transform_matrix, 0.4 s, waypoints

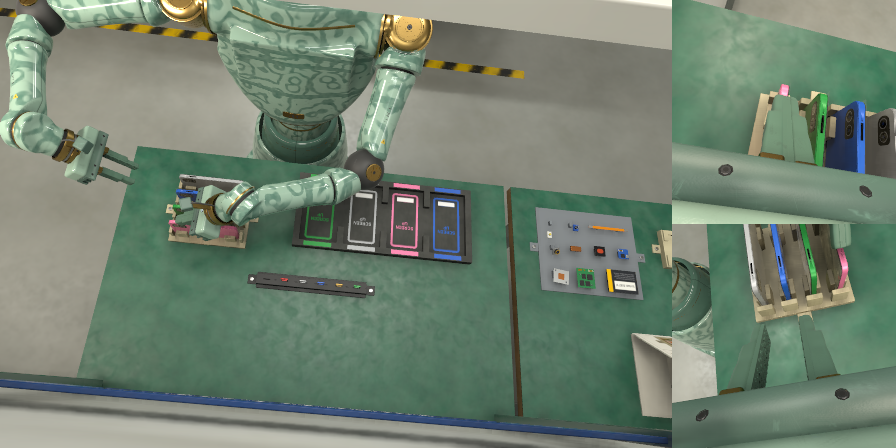R 438 -330 148, -3 70 -71, 100 4 0, 28. L 515 -205 98, 3 -75 -66, -100 -3 -1, 0. Base. Camera 862 115 1131, -35 3 -94, -12 99 8
right matrix: -0.024 0.999 -0.026 0.438 0.709 0.036 0.705 -0.330 0.705 -0.001 -0.709 0.148; gripper: 0.028
left matrix: 0.017 -0.999 0.030 0.515 -0.662 -0.034 -0.749 -0.205 0.749 -0.007 -0.662 0.098; gripper: 0.000
base: 0.000 0.000 0.000

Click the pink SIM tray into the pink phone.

right matrix: -0.023 0.999 -0.028 0.439 0.708 0.036 0.705 -0.330 0.706 -0.003 -0.708 0.148
left matrix: 0.028 -0.999 0.018 0.516 -0.684 -0.033 -0.729 -0.205 0.729 0.008 -0.684 0.091
